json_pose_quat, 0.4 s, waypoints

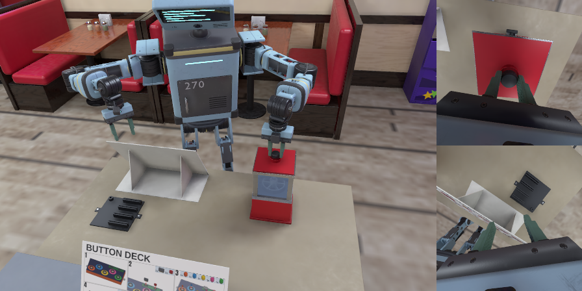R 375 -372 348, 15 8 -99, 41 -91 -1, 60. L 564 214 298, 0 0 -100, 47 88 0, 33. Base. Camera 1537 -127 1074, -81 10 -58, 15 99 -5
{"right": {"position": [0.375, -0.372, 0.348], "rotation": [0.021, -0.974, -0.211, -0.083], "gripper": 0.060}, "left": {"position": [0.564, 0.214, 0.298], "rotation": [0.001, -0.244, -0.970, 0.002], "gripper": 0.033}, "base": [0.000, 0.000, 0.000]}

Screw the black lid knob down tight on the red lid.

{"left": {"position": [0.565, 0.214, 0.299], "rotation": [-0.003, -0.241, -0.971, 0.001], "gripper": 0.048}}
